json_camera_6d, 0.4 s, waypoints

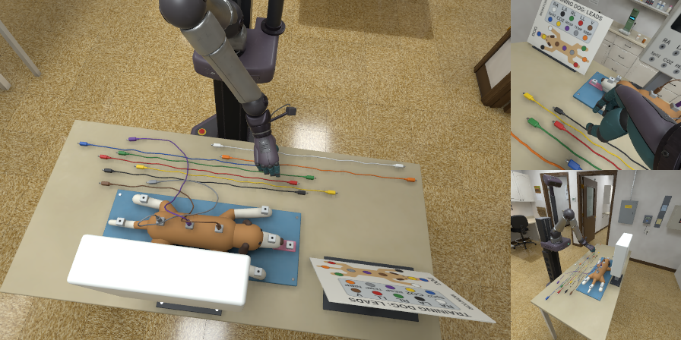R 73 -2 1067, 26 51 82, 6 84 -54, 13, tips 15 27 125, 15 66 125, 6 44 74, -10 40 66, -22 39 59. Base. Camera 1079, 5 -44 -90
{"arm": {"position": [0.073, -0.002, 1.067], "rotation": [0.964, -0.186, -0.188, 0.055, 0.838, -0.543], "gripper": 0.013, "thumb": [0.015, 0.027, 0.125], "index": [0.015, 0.066, 0.125], "middle": [0.006, 0.044, 0.074], "ring": [-0.010, 0.040, 0.066], "little": [-0.022, 0.039, 0.059]}, "base": [0.000, 0.000, 0.000]}

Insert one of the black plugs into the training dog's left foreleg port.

{"arm": {"position": [0.121, 0.036, 1.092], "rotation": [0.845, -0.185, -0.501, -0.076, 0.887, -0.456], "gripper": 0.012, "thumb": [0.015, 0.028, 0.125], "index": [0.016, 0.066, 0.126], "middle": [0.006, 0.043, 0.073], "ring": [-0.010, 0.040, 0.066], "little": [-0.021, 0.039, 0.059]}, "base": [0.000, 0.000, 0.000]}
